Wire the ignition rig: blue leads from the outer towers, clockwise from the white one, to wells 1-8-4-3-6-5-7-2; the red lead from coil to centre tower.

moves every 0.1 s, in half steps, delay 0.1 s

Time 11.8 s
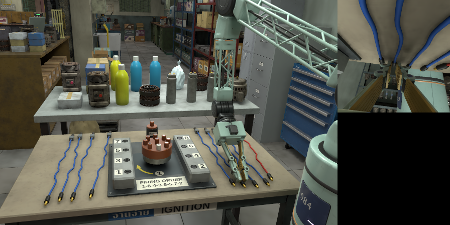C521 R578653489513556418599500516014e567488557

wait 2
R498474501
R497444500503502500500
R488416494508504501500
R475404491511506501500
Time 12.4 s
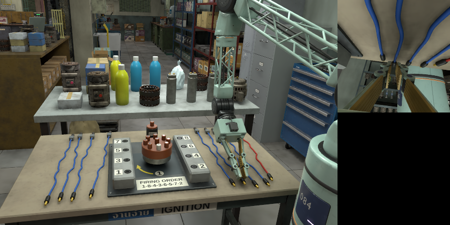C521 R577648489513557419599500516014e568482555

R467408490516508500500
R465418487520510502500
R462426484522512503500
R460430485522514503500
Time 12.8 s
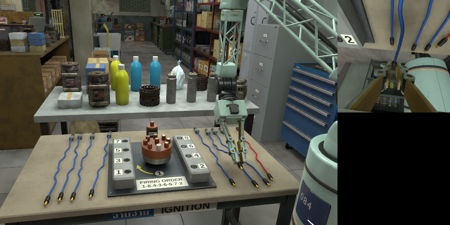C521 R571629487508567427599499510014e570454539

R458432485524514501500
R456434486524514501500
R454434483527514502500
R445436488528516501500
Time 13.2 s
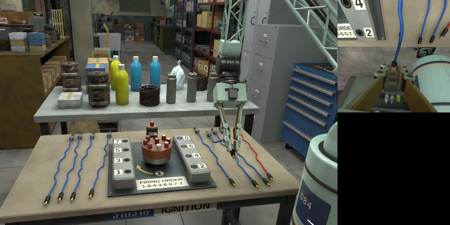C521 R563614483501580440600499501014e572430518

R434436491530516499500
R423444499532516498500
R417454507533518497500
R414468514533518497500
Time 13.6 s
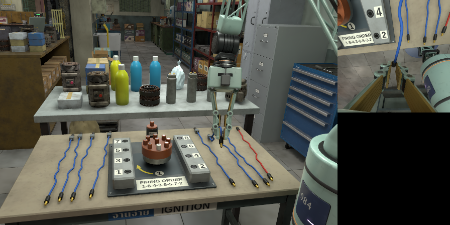C521 R549601482497592460599499490014e573410490

R415482521530516497500
R420492525529514498500
R429498523526512497500
R438498521526512497500
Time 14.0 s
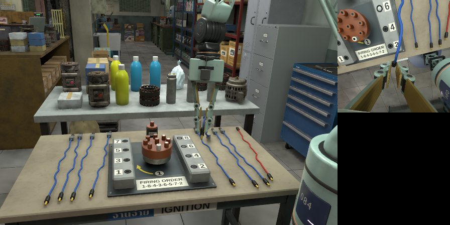C521 R532597485498598482597498478014e569404472

R439498520525510496500
R439500520522510496500
R442502520521510494500
R443502522523510494500
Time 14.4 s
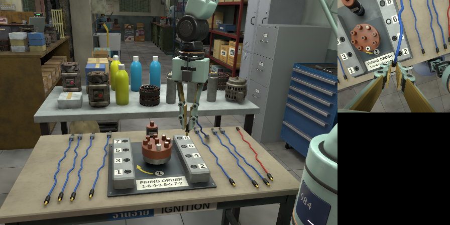C521 R519596489501600498595499470014e561405464

R440502524525512493500
R437502529527512492500
R431502539528512491500
R427502550531514488500
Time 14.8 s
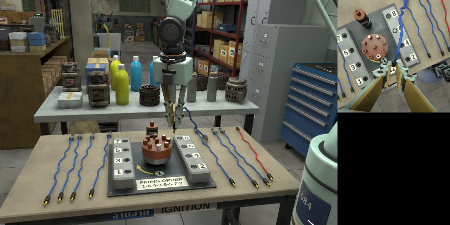C521 R506597494507599513592498462014e551409459

R427502560535516486500
R432506571536516484500
R442512578535516483500
R453524585533514484500
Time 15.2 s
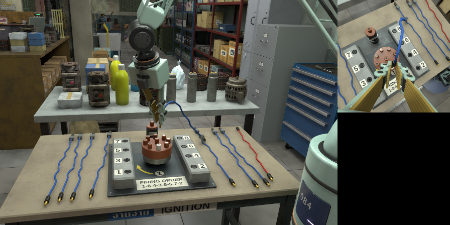C521 R491597505520593531587498451014e535420456

R469544580527510486500
R489564567521506491500
R504568548
R513560530
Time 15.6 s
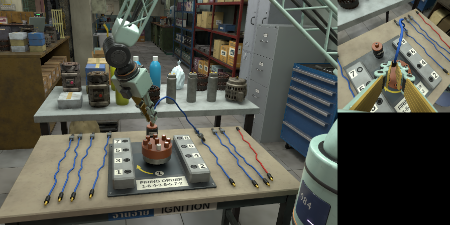C521 R484605521532584543582498443014e519437461

R515538516
R511518507
R506504501500500500500
hold
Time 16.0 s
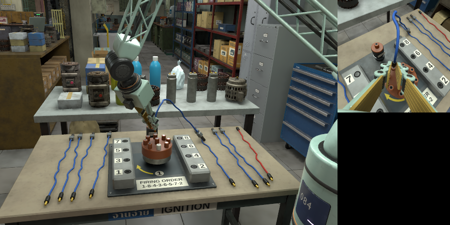C521 R485614525532583546583500444014e515442465

hold
hold
R501508502
R502516503
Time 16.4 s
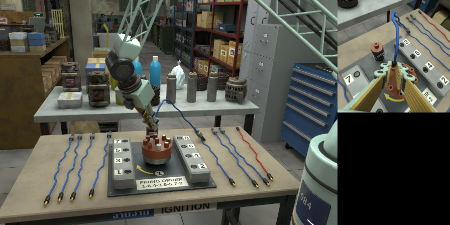C521 R486614525532583546583500444014e515442465

R501520502
R500520500
R500520500
R501520502
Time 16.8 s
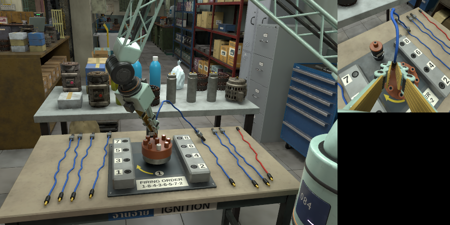C521 R486617525532583546582499443014e513445466

R502520503498500501500
R502522503495500504500
R504530505494500505500
R505536506
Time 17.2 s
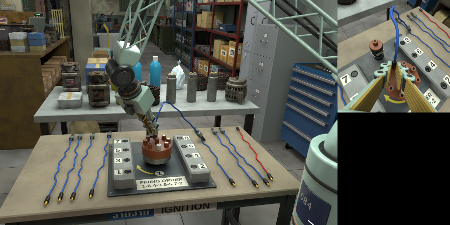C521 R486619525532583546582500443014e512446466

R505530506
R504528505
R502514503496500501500
R501500502500500500500
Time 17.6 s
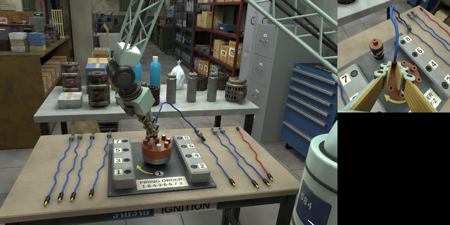C521 R486621525532583546582500443014e512447466

R503498500
hold
R501498502
hold
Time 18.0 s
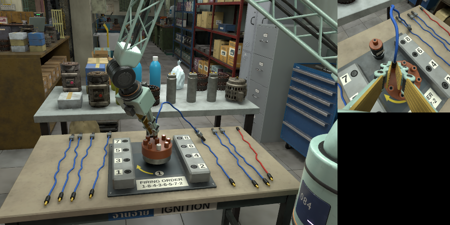C521 R486621525531583546583500444014e512446466

R500498500500500497510
hold
hold
hold
